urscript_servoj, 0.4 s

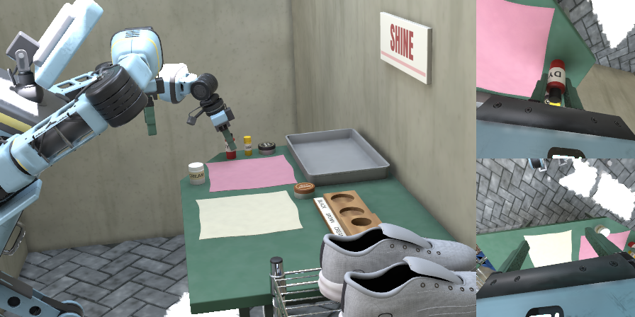R joints 153 21 -86 99 -60 99 -98, 430 -49 249, 0 0 -100, 0 100 0, 110. L joints 133 43 -106 74 90 -65 29, 692 319 46, 33 -3 -94, 8 100 -1, 30. Torso joints 303. Base. Camera 374 -1661 694, 16 93 -33, 98 -19 -8
servoj([2.6708, 0.3672, -1.5065, 1.7362, -1.0539, 1.7239, -1.7160]) # right
rq_move(0) # right
servoj([2.3277, 0.7422, -1.8436, 1.3001, 1.5794, -1.1426, 0.4982]) # left
rq_move(185) # left
set_torso([0.303])
set_base([0.000, 0.000, 0.0000])

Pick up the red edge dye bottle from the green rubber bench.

servoj([2.6235, 0.3047, -1.5134, 1.7029, -1.1438, 1.6746, -1.7985]) # right
rq_move(88) # right
servoj([2.3964, 0.8324, -1.8185, 1.4156, 1.5807, -1.2191, 0.5163]) # left
rq_move(199) # left
